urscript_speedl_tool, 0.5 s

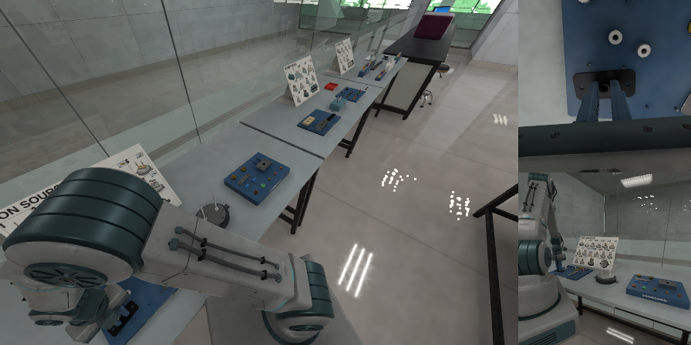R -393 668 86, -1 100 0, 48 0 88, 13. Base. Camera 698, 0 71 71, 100 0 0

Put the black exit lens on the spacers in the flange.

speedl(in_tool([0.000, 0.008, -0.046, 0.00, 0.00, 0.00]), a=5)
rq_move(238)
set_base([0.000, 0.000, 0.000])
